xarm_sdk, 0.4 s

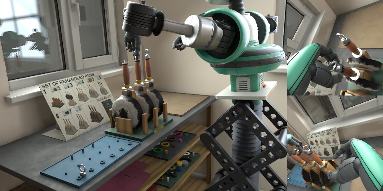R 389 -182 383, 1 88 -47, 100 -1 0, 21, tips 14 22 125, 15 72 126, 6 43 74, -10 40 66, -22 39 59. L 469 106 361, 0 0 -100, -62 78 0, 26, tips 15 -27 124, 24 -67 125, 6 -67 125, -10 -41 62, -22 -40 56. Base. Camera -275 1145 490, 55 -80 -25, -83 -56 -6
right.set_servo_cartesian([389.1, -182.1, 383.4, 179.7, -61.7, 89.4])
right.set_gripper_position(185)
right.move_thumb(14.3, 21.6, 124.9)
right.move_index(15.5, 71.8, 125.9)
right.move_middle(6.2, 43.2, 73.7)
right.move_ring(-9.8, 40.3, 65.7)
right.move_little(-21.5, 38.8, 59.2)
left.set_servo_cartesian([468.8, 106.5, 360.6, 180.0, 0.1, -141.6])
left.set_gripper_position(229)
left.move_thumb(15.1, -26.6, 124.0)
left.move_index(23.7, -67.5, 125.3)
left.move_middle(5.9, -67.4, 125.4)
left.move_ring(-9.8, -41.3, 61.6)
left.move_little(-21.6, -39.7, 55.8)
base.move(0.0, 0.0, 0.0)

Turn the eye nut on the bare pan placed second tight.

right.set_servo_cartesian([389.4, -182.6, 383.3, 179.8, -61.7, 89.3])
right.move_thumb(14.5, 21.8, 124.9)
right.move_index(15.4, 71.6, 125.8)
right.move_middle(6.1, 43.3, 73.9)
right.move_ring(-9.9, 40.0, 65.5)
right.move_little(-21.4, 39.6, 59.0)
left.set_servo_cartesian([468.6, 105.2, 361.6, 179.6, -0.6, -93.3])
left.set_gripper_position(230)
left.move_thumb(14.7, -26.2, 124.0)
left.move_index(23.6, -67.1, 125.3)
left.move_middle(5.9, -67.2, 125.5)
left.move_ring(-9.7, -40.8, 64.4)
left.move_little(-20.6, -38.7, 59.7)
